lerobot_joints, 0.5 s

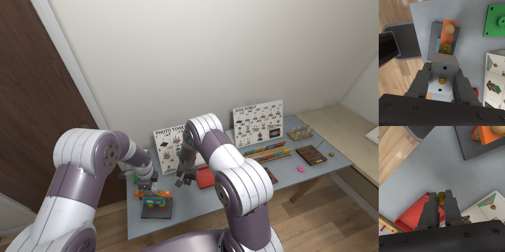R joints -8 31 43 88 1 18 38, 417 -137 955, -1 0 -100, 51 86 0, 15. L joints -23 26 29 99 0 26 -85, 400 44 1036, 0 0 -100, 95 -31 -1, 42. Torso joints 857. Base. Head -17 43. Camera 22 -25 1739, 70 -21 -69, -29 -96 0
{"right_j1.pos": -8.3, "right_j2.pos": 31.3, "right_j3.pos": 42.9, "right_j4.pos": 87.9, "right_j5.pos": 0.8, "right_j6.pos": 18.2, "right_j7.pos": 38.3, "right_grip.pos": 16, "left_j1.pos": -23.2, "left_j2.pos": 25.5, "left_j3.pos": 29.2, "left_j4.pos": 99.1, "left_j5.pos": -0.2, "left_j6.pos": 26.4, "left_j7.pos": -84.9, "left_grip.pos": 44, "t1.pos": 857.5, "forward.pos": 0.0, "left.pos": 0.0, "turn_left.pos": 0.0, "pan.pos": -17.1, "tilt.pos": 43.2}

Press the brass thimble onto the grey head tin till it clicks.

{"right_j1.pos": -8.3, "right_j2.pos": 31.3, "right_j3.pos": 42.9, "right_j4.pos": 87.9, "right_j5.pos": 0.8, "right_j6.pos": 18.2, "right_j7.pos": 38.3, "right_grip.pos": 0, "left_j1.pos": -23.3, "left_j2.pos": 26.4, "left_j3.pos": 29.6, "left_j4.pos": 98.7, "left_j5.pos": -0.2, "left_j6.pos": 25.5, "left_j7.pos": -84.7, "left_grip.pos": 36, "t1.pos": 857.5, "forward.pos": 0.0, "left.pos": -0.2, "turn_left.pos": 0.0, "pan.pos": -17.1, "tilt.pos": 43.2}
